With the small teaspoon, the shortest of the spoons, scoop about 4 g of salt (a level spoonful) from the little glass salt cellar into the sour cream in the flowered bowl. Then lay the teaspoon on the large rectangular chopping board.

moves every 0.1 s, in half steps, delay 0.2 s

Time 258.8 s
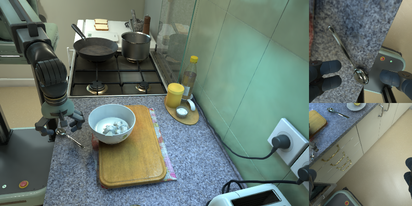C537 R351563337556578474448510415126t500425646i512574647m488574647e310526374 L439640378494599511411500454050t500534631i512467632m488467632e427575391

L500508500500500500500
hold
hold
hold
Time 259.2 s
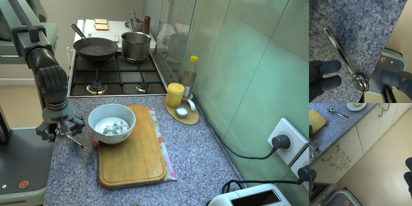C537 R351563337556578474448510415126t500425646i512574647m488574647e310526374 L439642378494599511411500454050t500534631i512467632m488467632e427577391

hold
hold
hold
L500496498
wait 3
L501506506502500500500
L505514511502500502500
L510524518507500503500
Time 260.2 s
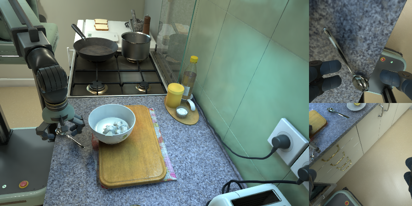C537 R351563337556578474448510415126t500425646i512574647m488574647e310526374 L439642378494599511411500454050t500534631i512467632m488467632e427577391

L513530520509500504500
L512532516
L508530508505500503500
L500524500
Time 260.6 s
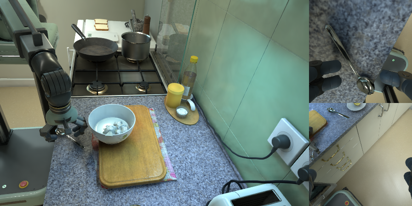C537 R351563337556578474448510415126t500425646i512574647m488574647e310526374 L440646381493599515411500454050t500534631i512467632m488467632e430581391

L496516491
L492510483
L489504478
L488500474
